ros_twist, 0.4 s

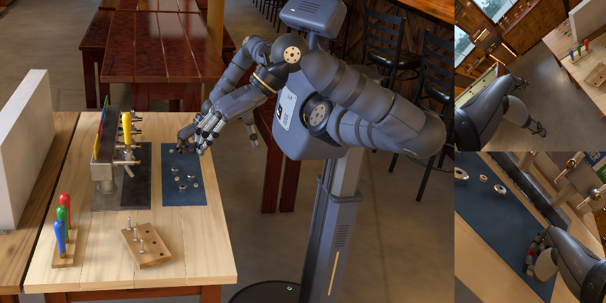R 350 -506 -4, 0 0 -100, 98 19 0, 4, tips 18 32 106, 18 60 107, 7 43 69, -10 41 62, -21 40 56. L 403 440 528, 0 0 -100, -100 0 0, 96, tips 15 12 123, 21 -106 124, 4 -106 125, -13 -107 122, -28 -104 102. Base. Camera 609 1285 969, -21 -86 -47, -98 20 6

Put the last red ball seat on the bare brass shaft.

right_twist: {linear: {x: 0.049, y: 0.001, z: 0.126}, angular: {x: 0.00, y: 0.00, z: 0.05}}
right_gripper: {position: 0.003}
right_thumb: {thumb_x: 0.000, thumb_y: 0.000, thumb_z: 0.000}
right_index: {index_x: 0.000, index_y: 0.000, index_z: 0.000}
right_middle: {middle_x: 0.000, middle_y: 0.000, middle_z: 0.000}
right_ring: {ring_x: 0.000, ring_y: 0.000, ring_z: 0.000}
right_little: {little_x: 0.000, little_y: 0.000, little_z: 0.000}
left_twist: {linear: {x: 0.000, y: 0.000, z: 0.000}, angular: {x: 0.00, y: 0.00, z: 0.00}}
left_gripper: {position: 0.096}
left_thumb: {thumb_x: 0.000, thumb_y: 0.000, thumb_z: 0.000}
left_index: {index_x: 0.000, index_y: 0.000, index_z: 0.000}
left_middle: {middle_x: 0.000, middle_y: 0.000, middle_z: 0.000}
left_ring: {ring_x: 0.000, ring_y: 0.000, ring_z: 0.000}
left_little: {little_x: 0.000, little_y: 0.000, little_z: 0.000}
cmd_vel: {linear: {x: 0.000, y: 0.000}, angular: {z: -0.002}}
